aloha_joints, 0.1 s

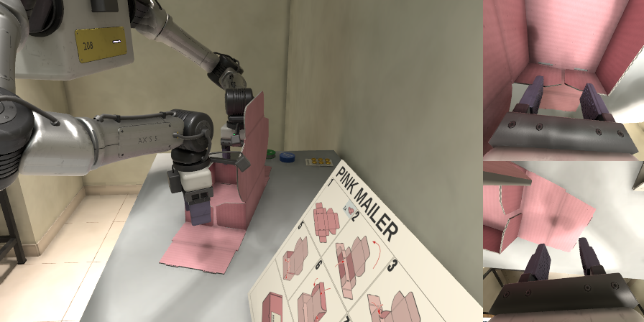R joints 52 53 -84 120 56 -78 37, 390 -223 108, 5 3 -100, 53 -85 0, 50. L joints 47 35 -79 111 52 -88 -19, 400 117 83, 0 -1 -100, -100 4 0, 63. Torso joints 423. Base. Camera 616 -825 483, -20 90 -38, 98 22 0
[0.817, 0.605, -1.378, 1.935, 0.912, -1.538, -0.335, 0.67, 0.914, 0.926, -1.468, 2.095, 0.982, -1.358, 0.646, 0.53, 0.423, 0.000, 0.000, 0.000]

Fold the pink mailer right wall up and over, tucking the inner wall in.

[0.809, 0.604, -1.385, 1.931, 0.901, -1.531, -0.333, 0.67, 0.859, 0.976, -1.428, 2.053, 0.997, -1.341, 0.826, 0.53, 0.423, 0.000, 0.000, 0.000]
